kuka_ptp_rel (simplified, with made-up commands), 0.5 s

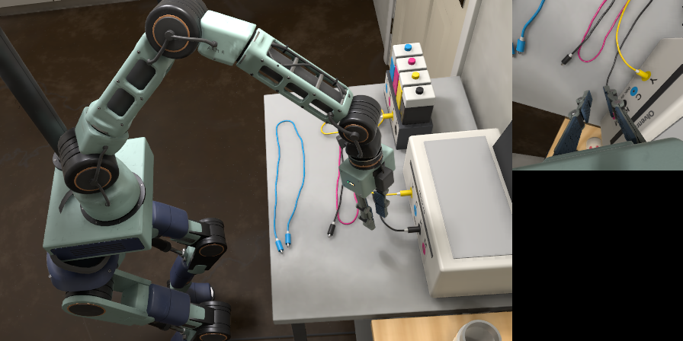R joints -16 40 -34 91 20 47 29, 599 -117 894, 13 -14 -98, 79 62 1, 30. Torso joints 301. Camera 413 -670 1902, -5 58 -82, 99 -9 -12

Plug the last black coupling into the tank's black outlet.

PTP_REL {A1 -10.86, A2 0.71, A3 -10.36, A4 5.16, A5 1.67, A6 4.10, A7 31.14}
